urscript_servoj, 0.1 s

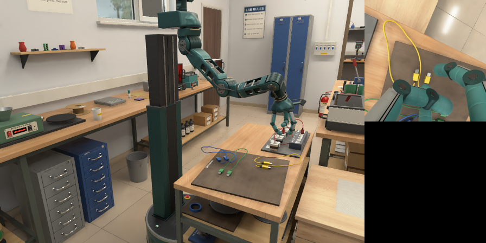R joints 16 47 63 38 -102 84, 650 -98 184, 23 -10 -97, -8 -99 8, 33, tips 0 27 112, 20 12 153, -21 12 152. Torso joints 774. Base. Camera 861 -1283 593, -52 80 -30, 84 54 -2
servoj([0.2776, 0.8146, 1.0945, 0.6667, -1.7736, 1.4619])
rq_move(197)
set_thumb([0.000, 0.027, 0.112])
set_index([0.020, 0.012, 0.153])
set_middle([-0.021, 0.012, 0.152])
set_torso([0.774])
set_base([0.000, 0.000, 0.0000])

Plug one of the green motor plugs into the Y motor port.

servoj([0.3178, 0.7377, 1.1767, 0.5399, -1.8143, 1.3995])
rq_move(198)
set_thumb([0.000, 0.027, 0.111])
set_middle([-0.020, 0.013, 0.152])
set_base([0.000, 0.000, 0.0004])
